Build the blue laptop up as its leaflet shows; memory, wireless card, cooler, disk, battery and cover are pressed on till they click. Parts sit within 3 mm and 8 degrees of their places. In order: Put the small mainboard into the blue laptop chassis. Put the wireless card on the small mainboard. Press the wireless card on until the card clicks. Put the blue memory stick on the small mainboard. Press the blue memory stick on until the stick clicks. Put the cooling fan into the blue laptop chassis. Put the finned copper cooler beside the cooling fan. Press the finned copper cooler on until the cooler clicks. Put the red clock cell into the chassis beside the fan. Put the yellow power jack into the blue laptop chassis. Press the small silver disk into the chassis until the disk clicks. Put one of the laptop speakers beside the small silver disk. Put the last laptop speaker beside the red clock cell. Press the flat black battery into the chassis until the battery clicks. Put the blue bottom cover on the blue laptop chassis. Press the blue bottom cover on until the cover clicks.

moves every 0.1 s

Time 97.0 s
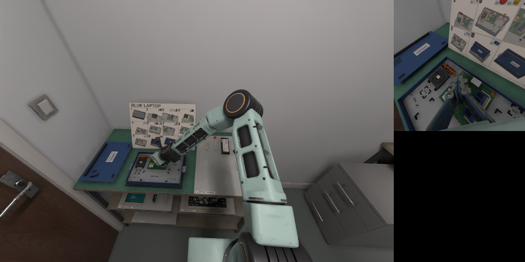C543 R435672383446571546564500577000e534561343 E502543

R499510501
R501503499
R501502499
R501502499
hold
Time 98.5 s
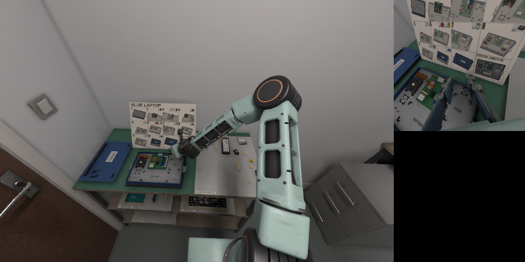C543 R470662389462570561585500552034e553548335 E502543

R555501509501516500500e528500492
R554501511501515500500e528501492
R555501514501515500500
R553500518501515500500
R551500522501515500500
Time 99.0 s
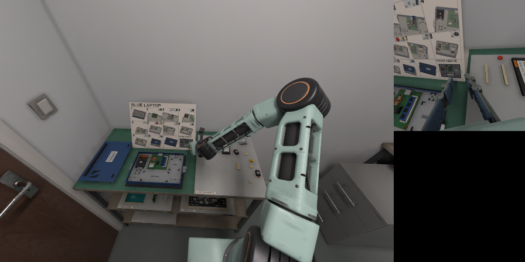C543 R499662397481569570596500527034e567548330 E502543

R550500527501514500500
R546501531501513500500
R543501535501512500500e509506499
R541503538501511500500
R538507540501510500500
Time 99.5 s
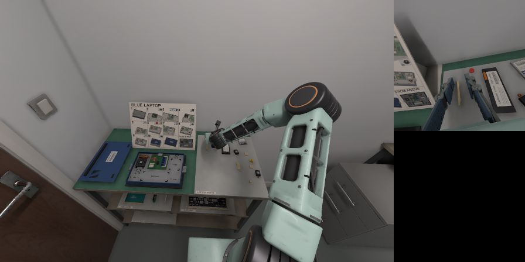C543 R523663416496568574600501504034e572550329 E502543

R532511539501509499500
R524517530501507499500
R514520518
R506514508500501500500
hold
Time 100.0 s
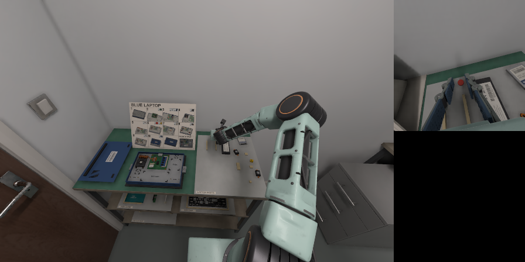C543 R532670428503567574600500496034e572558333 E502543

hold
hold
hold
hold
R499509504501501499500
R499518508502501499500
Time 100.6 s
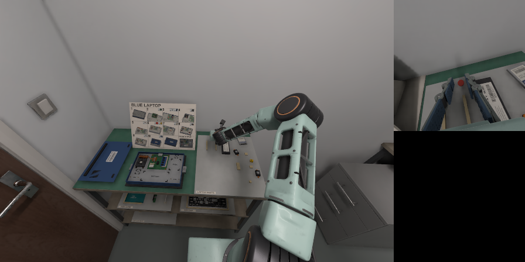C543 R532673429504567575600499495034e571560334 E502543

R499519508
R501511506e504515503
R500505503e503508501
hold
R500500500
